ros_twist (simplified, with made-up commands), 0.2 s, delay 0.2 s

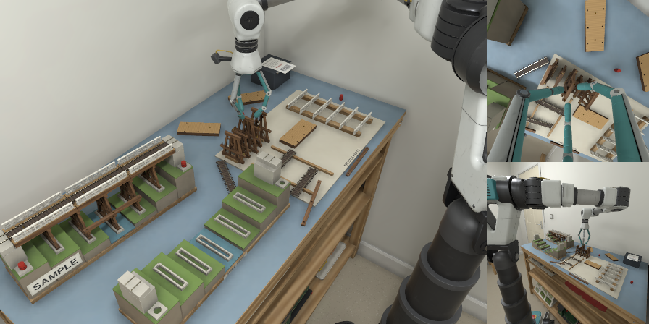R 400 -512 140, 0 0 -100, -67 -74 0, 36, tips 0 -16 200, 25 15 200, -25 15 200. Base. Camera 500 480 817, -7 -75 -66, -100 9 0

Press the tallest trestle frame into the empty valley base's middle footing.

twist: {linear: {x: 0.001, y: 0.000, z: -0.024}, angular: {x: 0.00, y: 0.00, z: 0.00}}
gripper: {position: 0.036}
thumb: {thumb_x: 0.000, thumb_y: 0.000, thumb_z: 0.000}
index: {index_x: 0.000, index_y: 0.000, index_z: 0.000}
middle: {middle_x: 0.000, middle_y: 0.000, middle_z: 0.000}
cmd_vel: {linear: {x: 0.000, y: 0.000}, angular: {z: 0.00}}
